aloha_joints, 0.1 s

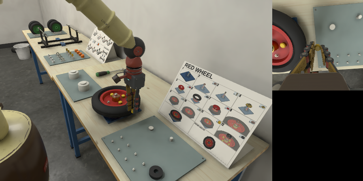R joints -10 16 27 92 0 44 -11, 594 99 106, 1 -1 -100, 36 -93 1, 19. Torso joints 236. Base. Camera 461 -579 612, 18 84 -52, 98 -19 3
[-0.175, 0.276, 0.474, 1.609, -0.008, 0.772, -0.188, 0.14, 0.236, 0.000, 0.000, 0.000]

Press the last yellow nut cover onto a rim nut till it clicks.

[-0.262, 0.220, 0.481, 1.662, 0.002, 0.772, -0.042, 0.08, 0.236, 0.000, 0.000, 0.000]
